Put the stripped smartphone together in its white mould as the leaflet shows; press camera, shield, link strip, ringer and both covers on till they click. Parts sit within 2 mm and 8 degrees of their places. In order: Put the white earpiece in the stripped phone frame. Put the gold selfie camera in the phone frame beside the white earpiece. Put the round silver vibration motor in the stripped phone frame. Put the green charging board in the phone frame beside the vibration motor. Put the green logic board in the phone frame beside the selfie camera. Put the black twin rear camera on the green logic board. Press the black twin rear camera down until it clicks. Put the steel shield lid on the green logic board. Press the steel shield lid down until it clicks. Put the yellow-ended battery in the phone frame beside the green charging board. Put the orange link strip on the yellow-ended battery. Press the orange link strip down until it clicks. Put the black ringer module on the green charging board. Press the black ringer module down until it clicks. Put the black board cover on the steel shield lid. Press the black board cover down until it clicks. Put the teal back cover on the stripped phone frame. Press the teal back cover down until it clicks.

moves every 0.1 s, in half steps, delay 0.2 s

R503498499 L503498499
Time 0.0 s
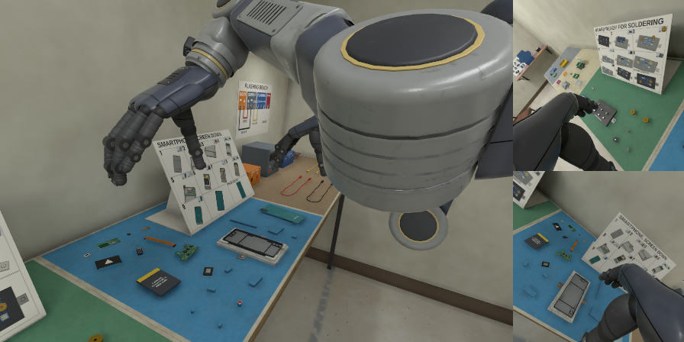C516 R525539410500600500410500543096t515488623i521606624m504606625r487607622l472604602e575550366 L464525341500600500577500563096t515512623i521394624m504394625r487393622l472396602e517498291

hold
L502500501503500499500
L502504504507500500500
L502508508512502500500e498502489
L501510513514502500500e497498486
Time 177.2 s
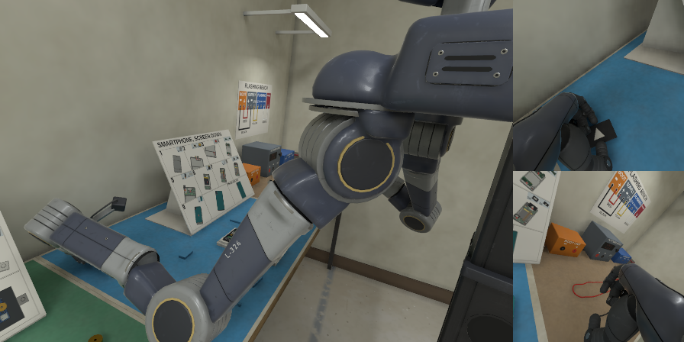C516 R549575507485594530471466590022t517521606i517572608m506544575r490540566l479539560e627576441 L413606396531592524561500421017t517476606i517432608m506457574r491460566l479461560e479572327

Lt500498499i500503498m500500498r499500499l500500499
Li500503498m500500497r500500497l500500497
L503496499t500495499i501504498m500500497l501500497
L503492499t500496499m500500497r500500497
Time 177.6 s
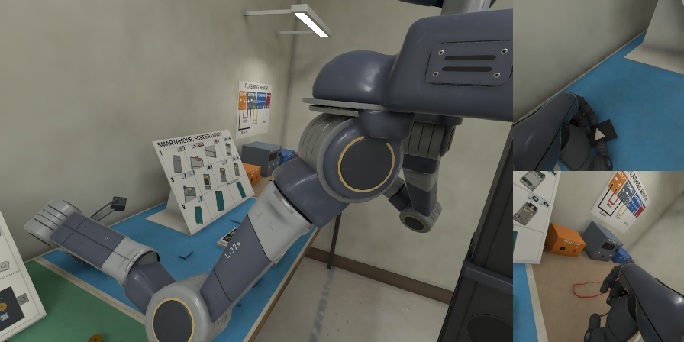C516 R549575507485594530471466590022t517521606i517572608m506544575r490540566l479539560e627576441 L413606396531592524561500421017t517477606i517433608m506456573r490460565l479461559e479572327

L501484498m500500497r500500497l501499498
L501478498m500500497l500500498
L501484498i500505498m500500497r500500497l500500498
Lm500500497l500500498
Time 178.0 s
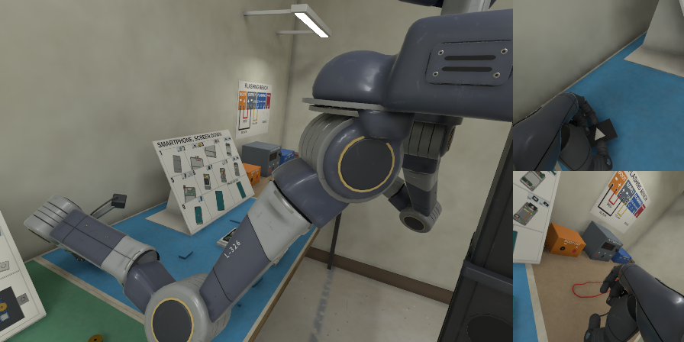C516 R549575507485594530471466590022t517521606i517572608m506544575r490540566l479539560e627576441 L413604396531592524561500421016t517476607i518432608m506456569r490460561l479460556e479572326

hold
Lm500499498r500499498l500499498
L503496499
L511486505500500504500
L522476509499498509500t499497498m500500499r499498499l500499500
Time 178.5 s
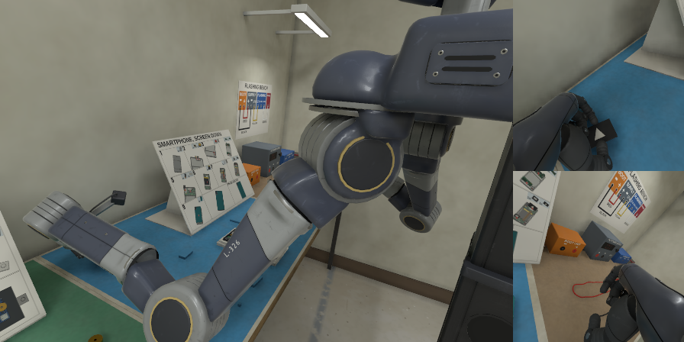C516 R549575507485594530471466590022t517521606i517572608m506544575r490540566l479539560e627576441 L413603396531592524561500421017t517476607i517433608m506456566r491460559l479460553e478572326

L541468517498494522500
L560464524496490533500
L578466533497486543500e587548498
L592472542499482547500
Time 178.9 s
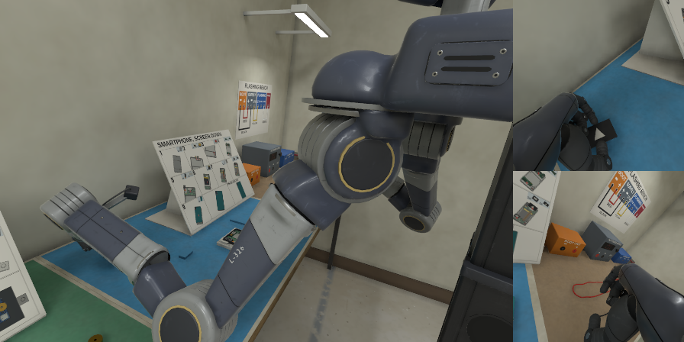C516 R549575507485594530471466590022t517521606i517572608m506544575r490540566l479539560e627576441 L418599398522595524563505422017t517476607i517432608m506456564r490458557l478459552e483575325

L604476549502480542500
L608480550505478534500
L610486551506480516500
L609494552508482498500
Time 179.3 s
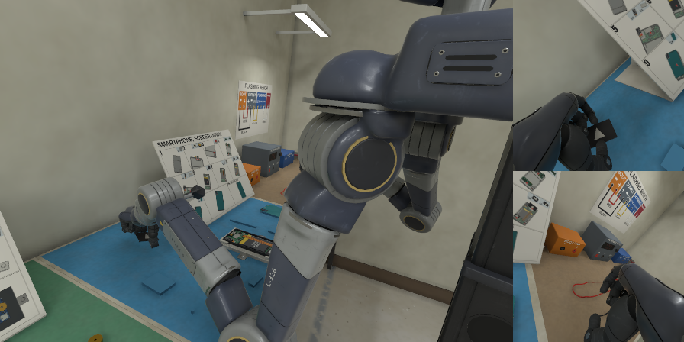C516 R549575507485594530471466590022t517521606i517572608m506544575r490540566l479539560e627576441 L436592407488596523568525431017t517476607i517432608m506456564r490458557l478459552e507586328

L604502549509484482500
L598508548509486468500
L593514547510486459500
L591520546509488456500
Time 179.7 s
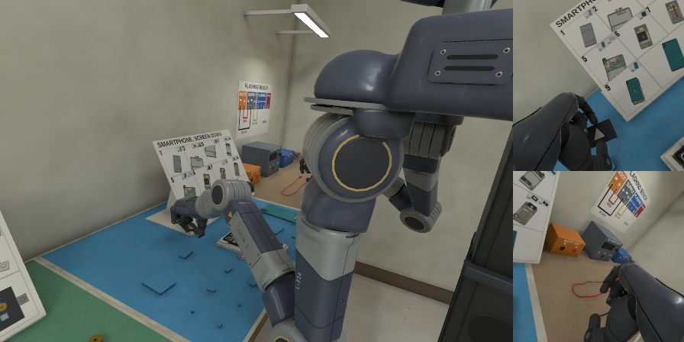C516 R549575507485594530471466590022t517521606i517572608m506544575r490540566l479539560e627576441 L460591419483595527577530443017t517476607i517432608m506456564r490458557l478459552e522589331

L583526541509492460500
L570532532506496468500
L550530522503498481500
L530526512501500491500
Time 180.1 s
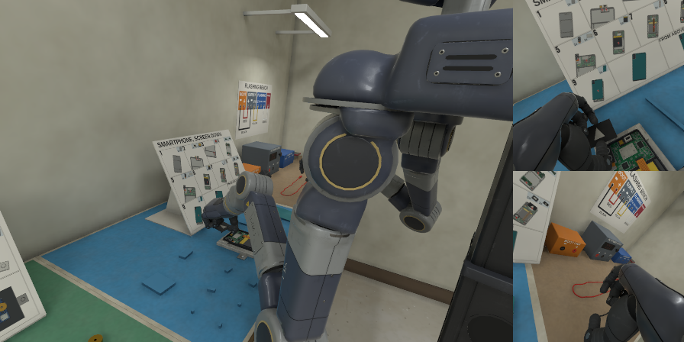C516 R549576507485594530471466590022t517521606i517572608m506544575r490540566l479539560e627576441 L481595430509594533587508452017t517476607i517432608m506456564r490458557l478459552e516588333

L514514504500500496500
hold
hold
hold
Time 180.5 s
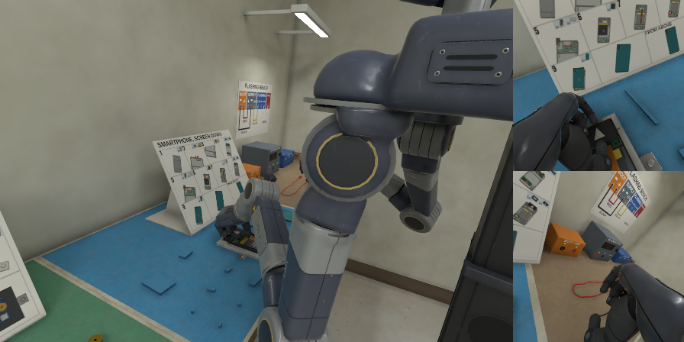C516 R549575507485594530471466590022t517521606i517572608m506544575r490540566l479539560e627576441 L489601433518592534588500453017t517476607i517432608m506456564r490458557l478459552e516588333

hold
hold
L499498497
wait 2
L499500497500498500500
L500502500500494500500
L500504500
hold
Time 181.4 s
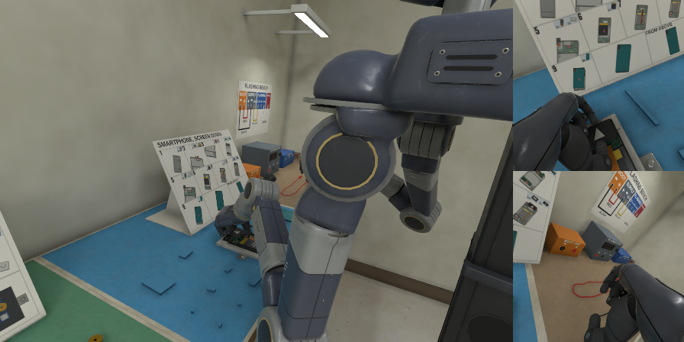C516 R549575507485594530471466590022t517521606i517572608m506544575r490540566l479539560e627576441 L489600433518592534589500453017t517476607i517432608m506456564r490458557l478459552e516588333

L499502497
hold
hold
L501500498
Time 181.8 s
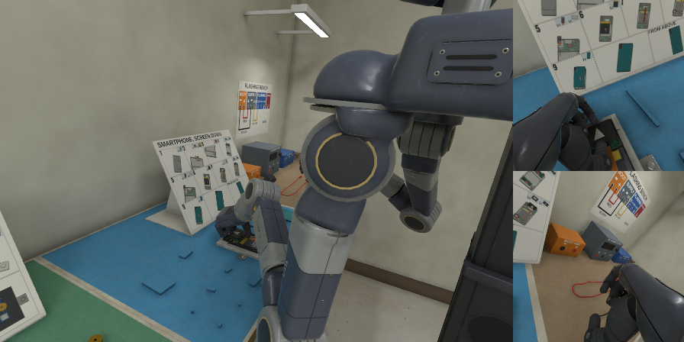C516 R549575507485594530471466590022t517521606i517572608m506544575r490540566l479539560e627576441 L488601434517592534589500455017t517476607i517432608m506456564r490458557l478459552e516588334

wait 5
Lt500498499i501502500
Lt501500500i500501500
Lt500502500i500499500
Lt499504500i499497499
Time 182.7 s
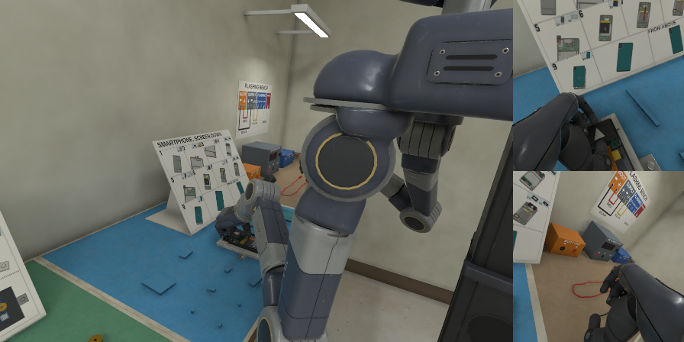C516 R549575507485594530471466590022t517521606i517572608m506544575r490540566l479539560e627576441 L489602434517592534589500455017t517476607i517432608m506456564r490458557l478459552e516588334

Lt499505500i499495500
Lt499502500i499495500m500501504r500501504l500502502
Lt500501500m500501507l500501504
Lm500501507
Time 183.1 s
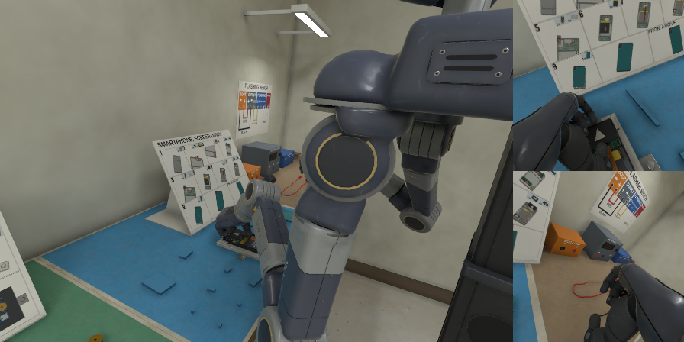C516 R549575507485594530471466590022t517521606i517572608m506544575r490540566l479539560e627576441 L489601434517592534589500455022t516479607i517429608m506456564r490458557l478459552e516588334

L501496498m500500505r500500502l500500503
L501492498m500500503r500500502e486498500
L505482496r500500502l500500502
L510468492m500500501r500500502
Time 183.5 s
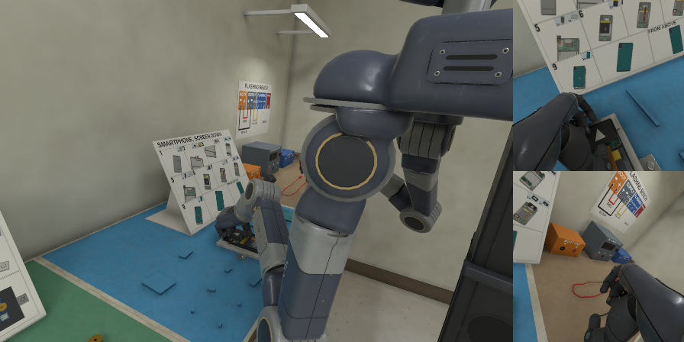C516 R549575507485594530471466590022t517521606i517572608m506544575r490540566l479539560e627576441 L489601434517592534589500455023t516480607i516426608m506457572r490459561l478460556e516588334

L513468491m500500501r500500502l501500501
L508484495
L504496498
Lr500501501l500501501
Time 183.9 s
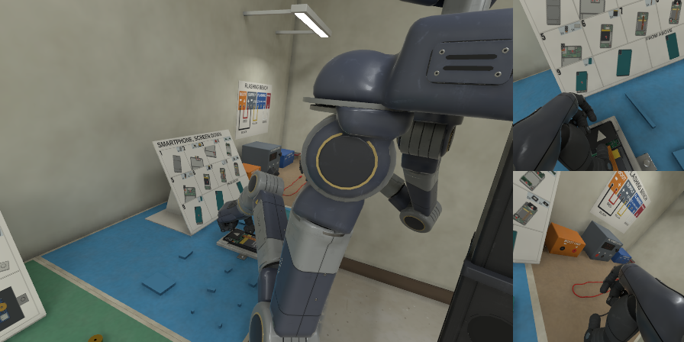C516 R549575507485594530471466590022t517521606i517572608m506544575r490540566l479539560e627576441 L490596433517592535589500455024t516480607i516426608m506457574r490459564l478460558e513588334

hold
L499500497500502500500t501494500i501505500r500501501
L498502499501504503500
L496506500502506504500i501505500l501500500
L497506498500508504500i500505500
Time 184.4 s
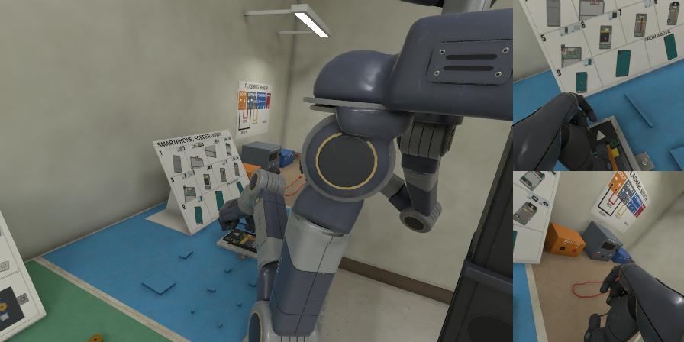C516 R549575507485594530471466590022t517521606i517572608m506544575r490540566l479539560e627576441 L491596433518592534589500455022t516479607i516427608m506457574r490460566l478461559e512588335

L498506499500508504500i500505500
L497506501502508504500t500499500i500505500
L498506499502508504500t500497500i501505500
L498506499501506506500t501496500i501505500
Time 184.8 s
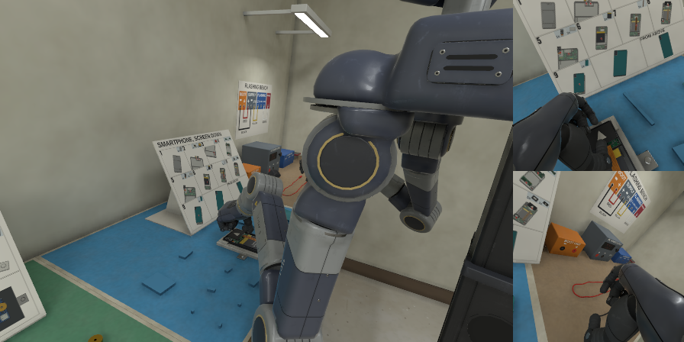C516 R549575507485594530471466590022t517521606i517572608m506544575r490540566l479539560e627576441 L490597433516593533587503450014t517474607i517434608m506457574r490460566l479461559e514588334

L498506499500506504500t501496500i501505500
L496504500500508504500t500496500i500505500
L496504500502508504500i500505499
L498506499502506504500t500497499i501505499
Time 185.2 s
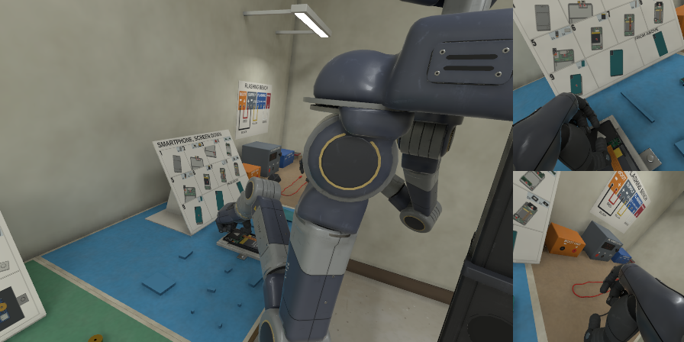C516 R549575507485594530471466590022t517521606i517572608m506544575r490540566l479539560e627576441 L489599433515593533584506445007t518470607i518440608m506457574r490460566l479461559e517588332

L498506499500506504500t500496499i501505500
L498506499500508504500t500496499i501505500
L498506499501506503500t500496500
L499508497502502501500t500497500
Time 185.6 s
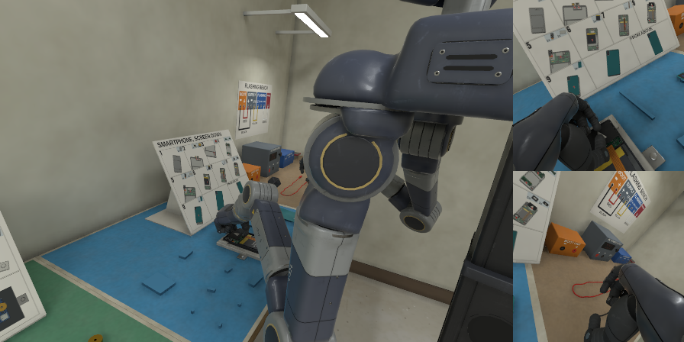C516 R549575507485594530471466590022t517521606i517572608m506544575r490540566l479539560e627576441 L488600434514593533580508441000t518466606i519446608m506457574r490460566l479461559e519589332

L499510497t500497500
L499512497t500496500
L501510498t500496500
hold
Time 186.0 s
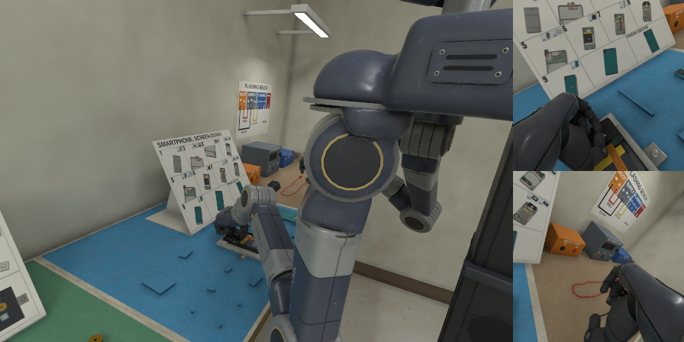C516 R549575507485594530471466590022t517521606i517572608m506544575r490540566l479539560e627576441 L488602434514593533578510439000t518462606i520449608m506457574r490460566l479461559e521589331

L498502499t500497501
L497488501t500501500
L497482501t500495497i501506496m500500499r500500499l500500499
L501486498t501492495i502509494m500500497r500500497l501500497
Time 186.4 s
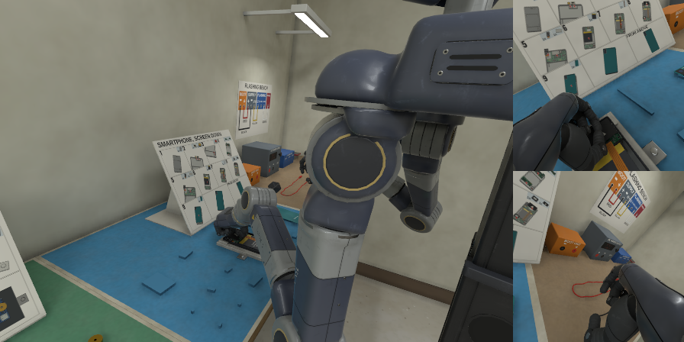C516 R549575507484594530471466590022t517521606i517572608m506544575r490540566l479539560e627576441 L488602434514593533578510439000t518460606i520448608m506457574r490460566l479461559e522589331

Lt500497499i500504498
Lt500499499i500502499m500500497r500500497l501500497
Lm500500497r500500497l500500498
Rt500500501i500501502 Lm500500497l500499498
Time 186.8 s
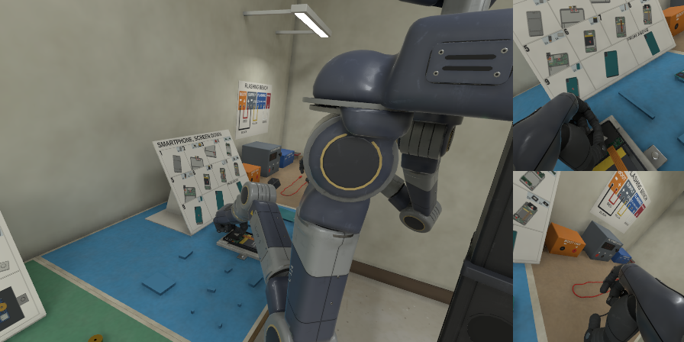C516 R549575507485594530471466590022t517521606i517572608m506544575r490540566l479539560e627576441 L488600434514593533578510439000t518460606i519450607m506457572r490460563l479461557e520589332

Rt501495508i500508510m500501511 Li500501499r500499498
Rt501484516i501521516m499509531 Lm500499499
Rt501473516i504527514m499537547 Lr500499500
Rt498472509i506523506m501559538
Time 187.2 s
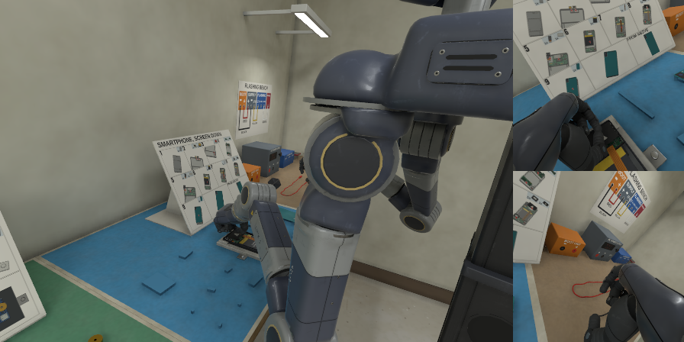C516 R549576507485594530471466590024t517520608i517575612m506544577r490540566l479539560e627576441 L488600434514593533578510439000t517461606i519449607m506457568r490460561l479460555e520589332

Rt498482501i506511500m501546518
Rt498492499i503504499m501528502
Rm500511499
hold
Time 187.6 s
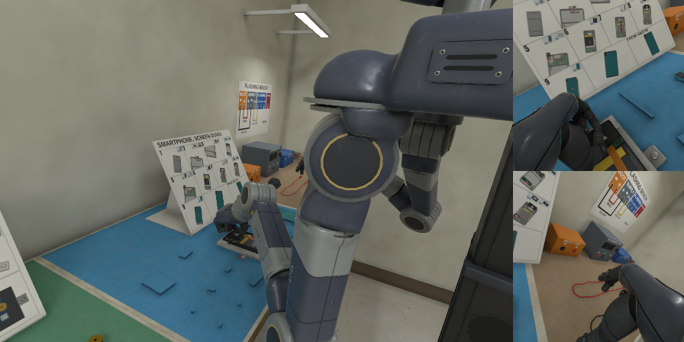C516 R549575507485594530471466590094t516490623i522604625m506595626r490540566l479539560e627576441 L488600434514593533578510439000t517461606i519449607m506456568r490459560l479460555e520589332

hold
R495500492501494498500t500504501i500495501m500495500 L495486492501500503500
R490502486500486496500 L488470485499500509500t500499499
R489506484501474491500t500507501i500494501m500495500 L476456475497498519500
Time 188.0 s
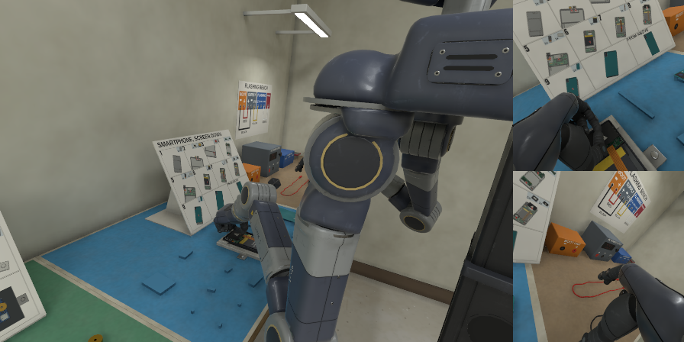C516 R549575507485594530471466590096t515488623i523606624m506606625r490540566l479539560e627576441 L488600434514593533578510439000t517461606i519449607m506456568r490459561l479460555e520589332

R487508483501462487500t500503501i500499500m500499500 L465448466495496530500
R487510483504452483500t500513502i500495501m500494500r500500498l500500499e543462522 L450442452495498535500
R486510481504446483500t499502500i501498500m500497500r500500499e550452529 L438440441495500535500
R484510480504444486500t500511501i500495501m500494500e547448530 L427442432493500526500
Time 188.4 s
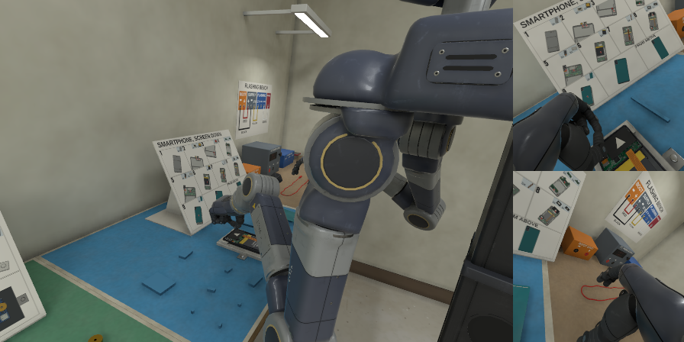C516 R546577504485595528452468582091t516494625i523599626m506600625r490540566l479539560e631573442 L482591429500595531577520440000t517461605i519449607m506456568r490459561l479460555e519589332

R484510480506442487500t500496498i500501499m500501500r500500501 L419448430491502514500
R486512481506442487500t500496499l500500501 L423460435492504509500
R486512481506442487500 L435472442494502510500
R486510481506442487500 L452486456496500507500
